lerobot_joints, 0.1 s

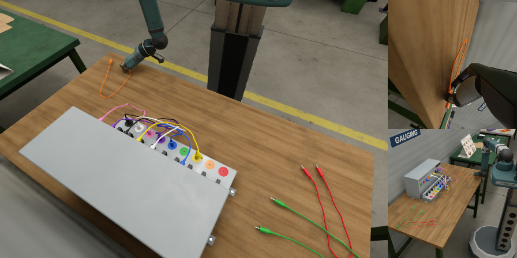R joints 61 83 103 -70 -68, 302 -480 831, -18 -81 -56, 97 -22 0, 2, tips 15 35 124, 16 59 125, 6 44 70. Torso joints 829. Camera 929 135 1447, -51 -20 -83, -35 94 -1
{"j1.pos": 60.6, "j2.pos": 82.8, "j3.pos": 103.4, "j4.pos": -69.7, "j5.pos": -67.7, "grip.pos": 2, "thumb_x.pos": 15.1, "thumb_y.pos": 34.8, "thumb_z.pos": 124.0, "index_x.pos": 15.7, "index_y.pos": 58.9, "index_z.pos": 125.2, "middle_x.pos": 6.3, "middle_y.pos": 43.9, "middle_z.pos": 70.2, "t1.pos": 828.5}

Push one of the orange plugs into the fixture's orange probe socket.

{"j1.pos": 59.5, "j2.pos": 81.4, "j3.pos": 105.9, "j4.pos": -70.8, "j5.pos": -67.9, "grip.pos": 0, "thumb_x.pos": 16.0, "thumb_y.pos": 46.2, "thumb_z.pos": 120.0, "index_x.pos": 17.5, "index_y.pos": 46.8, "index_z.pos": 120.6, "middle_x.pos": 6.3, "middle_y.pos": 43.9, "middle_z.pos": 67.2, "t1.pos": 828.6}
